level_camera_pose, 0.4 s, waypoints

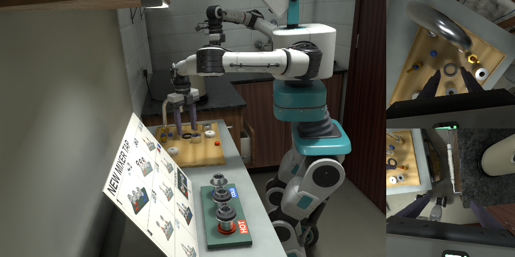R 97 297 1526, 0 100 0, 20 0 98, 128. L -69 486 1202, 0 100 0, 78 0 62, 64. Base. Camera 1367, -3 37 93, 100 9 0
R524574632500600500520500598128 L483622551500600500578500562064 B500500500

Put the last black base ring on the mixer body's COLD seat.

L483623550500600500578500562064
